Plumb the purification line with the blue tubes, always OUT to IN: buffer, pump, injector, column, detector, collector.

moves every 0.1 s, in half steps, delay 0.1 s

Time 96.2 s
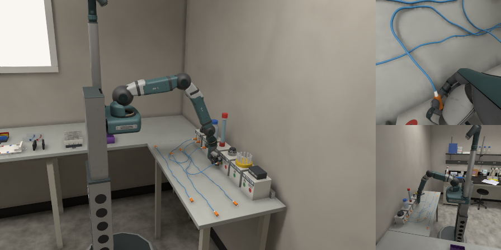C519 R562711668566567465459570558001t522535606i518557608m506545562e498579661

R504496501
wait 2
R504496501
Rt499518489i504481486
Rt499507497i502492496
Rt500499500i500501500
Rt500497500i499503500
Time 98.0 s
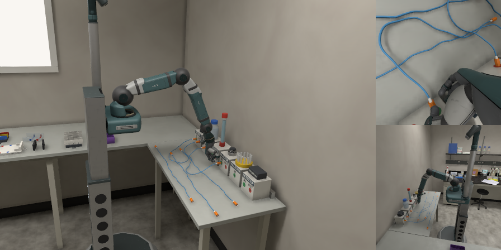C519 R556705669559569458471567569016t518525606i517568608m506543574e496572661

R484480498524570505500
R485478496522570504500
R485478494522570504500
R488478490522570504500
R489478488522570504500
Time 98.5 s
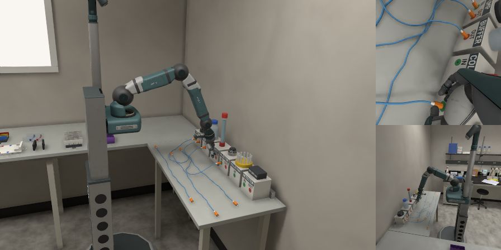C519 R550700667524581447520550584016t518525606i517568608m506543574e494566660

R489478488524572505500
R487480486524572503500
R488480484522570502500
R488480484522570502500
R486480484524570503500
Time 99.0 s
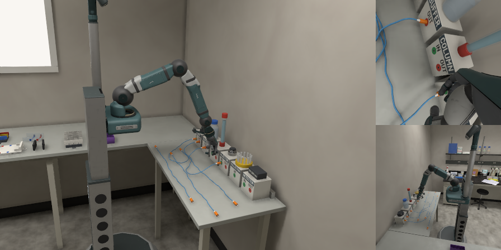C519 R546695664490591461569535564016t518525606i517568608m506543574e492560656

R486480484524570503500
R487484482524570503500
R491490481524570503500
R501502484524570503500
R512514489524568503500
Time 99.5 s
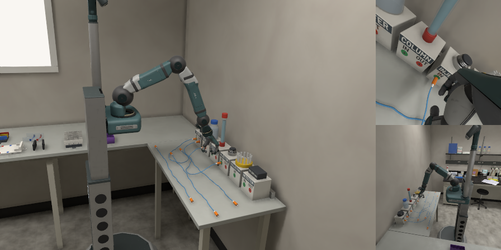C519 R542691661473596495595528515016t518525606i517568608m506543574e490554651

R519522493525568501500
R518524495525570501500
R518522497527570501500
R516524496527568499500
R516524496527568499500
